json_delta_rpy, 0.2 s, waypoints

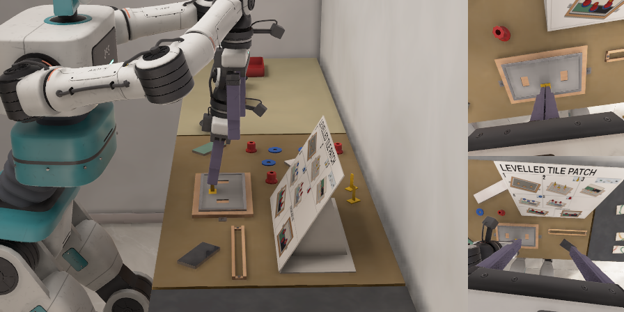R 436 -62 249, 0 0 -100, 0 -100 0, 128. L 362 89 46, -17 -2 -99, 10 -99 1, 1. Base. Camera 577 -1612 822, -9 92 -39, 100 9 -1

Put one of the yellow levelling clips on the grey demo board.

{"right": {"position": {"x": 0.1, "y": 0.0, "z": -0.1}}, "left": {"position": {"x": 0.0, "y": 0.0, "z": -1.0}, "grip": 0.12}, "base": {"forward": -0.2, "left": 0.0, "turn_left": 0.0}}
